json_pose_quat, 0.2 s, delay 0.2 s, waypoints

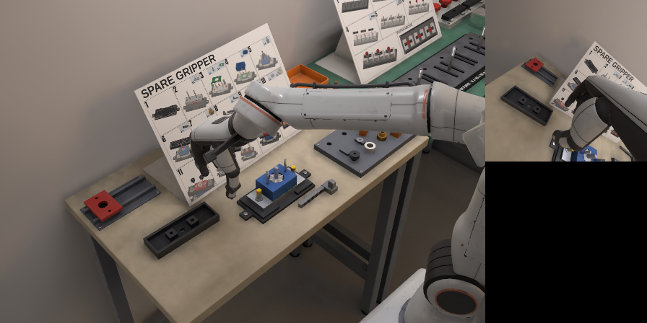R 539 205 122, 1 -1 -100, 100 0 1, 45, tips 21 20 176, 21 112 178, 9 62 106, -14 57 94, -30 55 84. Base. Camera -169 690 942, 58 -46 -67, -65 -76 -4
{"arm": {"position": [0.539, 0.205, 0.122], "rotation": [0.006, 0.707, 0.707, -0.002], "gripper": 0.045, "thumb": [0.021, 0.020, 0.176], "index": [0.021, 0.112, 0.178], "middle": [0.009, 0.062, 0.106], "ring": [-0.014, 0.057, 0.094], "little": [-0.030, 0.055, 0.084]}, "base": [0.000, 0.000, 0.000]}

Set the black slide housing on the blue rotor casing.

{"arm": {"position": [0.559, 0.284, 0.091], "rotation": [0.010, 0.702, 0.712, 0.006], "index": [0.022, 0.112, 0.178], "middle": [0.008, 0.062, 0.105]}}
